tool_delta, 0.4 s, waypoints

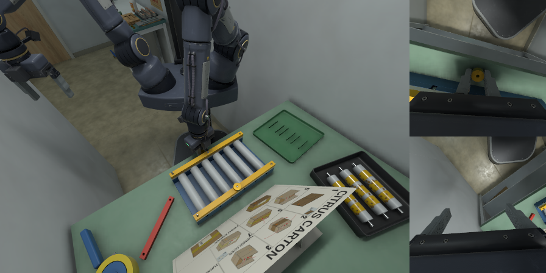R -523 325 473, 0 100 0, 100 0 -1, 110. L -70 633 431, 0 100 0, 74 0 67, 24. Base. Camera 1454, -7 78 63, 100 9 0

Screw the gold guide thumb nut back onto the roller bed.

R500500500500500500500 L500500454500500500476 B500500500
